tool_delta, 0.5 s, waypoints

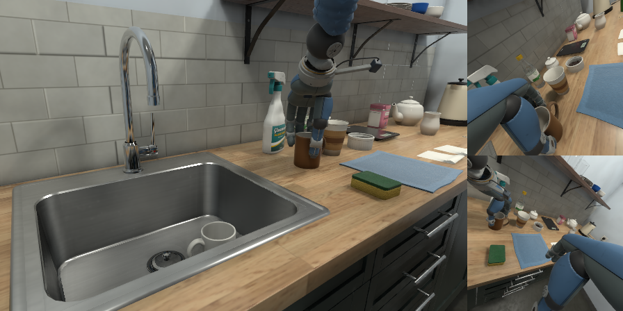R 538 104 537, 0 100 0, 16 0 99, 154, tips 26 -17 196, 37 167 199, 7 168 200, -22 168 194. L 231 222 816, 0 100 0, -3 0 -100, 69, tips 27 -25 198, 37 -120 200, 7 -121 199, -22 -116 194. Camera 458, 1 30 95, 100 -2 0

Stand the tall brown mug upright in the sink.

R500500500500500500500 L495503473499500499485t502474496i499515498m500511498r500503500
